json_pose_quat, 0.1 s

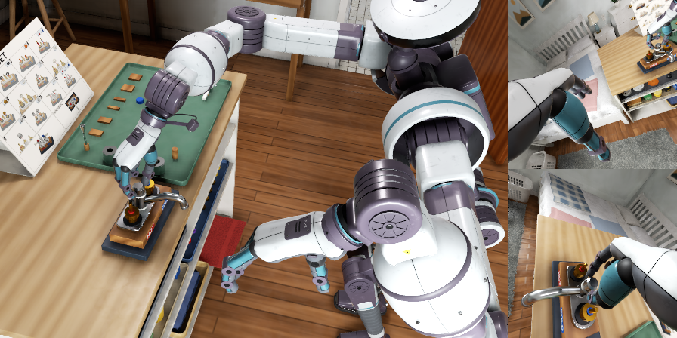R 787 257 978, 0 0 -100, 69 72 0, 15, tips 13 34 153, 33 83 155, 9 56 88. L 451 679 1229, 1 0 -100, -100 0 -1, 119, tips 21 14 152, 30 -130 154, 6 -130 154. Camera 505 1171 1927, 0 -73 -68, -100 -6 6
{"right": {"position": [0.787, 0.257, 0.978], "rotation": [0.000, 0.375, 0.927, 0.000], "gripper": 0.015, "thumb": [0.013, 0.034, 0.153], "index": [0.033, 0.083, 0.155], "middle": [0.009, 0.056, 0.088]}, "left": {"position": [0.451, 0.679, 1.229], "rotation": [0.001, -0.707, 0.707, -0.003], "gripper": 0.119, "thumb": [0.021, 0.014, 0.152], "index": [0.030, -0.130, 0.154], "middle": [0.006, -0.130, 0.154]}}

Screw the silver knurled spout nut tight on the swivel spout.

{"right": {"position": [0.788, 0.257, 0.978], "gripper": 0.003, "thumb": [0.002, 0.044, 0.153], "index": [0.042, 0.074, 0.154]}, "left": {"position": [0.451, 0.679, 1.228], "rotation": [0.001, -0.706, 0.708, -0.003]}}
